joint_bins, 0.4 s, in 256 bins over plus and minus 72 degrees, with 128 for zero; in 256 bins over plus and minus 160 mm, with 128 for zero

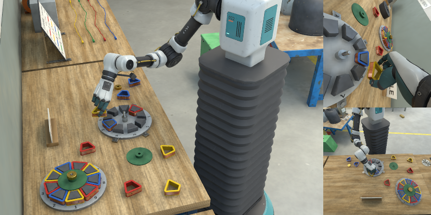R joints 11 28 99 39 -66 -50, 517 -365 79, 29 -28 -92, 69 72 0, 31, tips 15 14 124, 15 77 125, 6 44 64, -10 41 57, -22 41 52. Torso joints 444. Base. Camera 1367 843 1093, -59 -58 -57, -70 72 0

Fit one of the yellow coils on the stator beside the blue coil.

124 94 137 81 123 144 42 128 128 128 128 128 128 128 128 128 128 129 128 128 129 127 128 128 128 128
